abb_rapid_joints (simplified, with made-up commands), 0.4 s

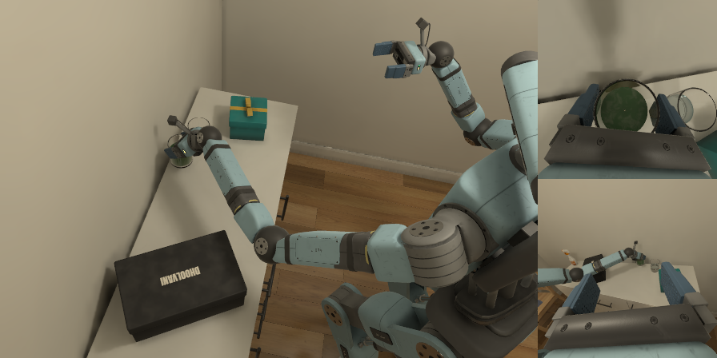R joints 41 22 -26 121 -112 54 -6, 554 -64 1276, 41 91 -7, 91 -41 -2, 94. L joints 45 24 -26 58 6 -55 -140, 851 469 918, 67 32 -67, 43 -90 0, 80. Torso joints 359. Camera -43 842 2021, 45 -40 -80, -57 -82 9
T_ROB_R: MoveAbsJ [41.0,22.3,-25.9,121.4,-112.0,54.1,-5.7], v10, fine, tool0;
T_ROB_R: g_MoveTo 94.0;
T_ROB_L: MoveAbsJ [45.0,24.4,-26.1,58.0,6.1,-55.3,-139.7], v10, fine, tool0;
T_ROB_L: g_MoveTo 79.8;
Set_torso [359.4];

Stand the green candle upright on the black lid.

T_ROB_R: MoveAbsJ [41.1,22.4,-25.9,121.5,-112.1,54.1,-5.6], v10, fine, tool0;
T_ROB_L: MoveAbsJ [43.7,30.3,-23.0,72.9,11.3,-66.9,-143.0], v300, fine, tool0;
T_ROB_L: g_MoveTo 73.8;
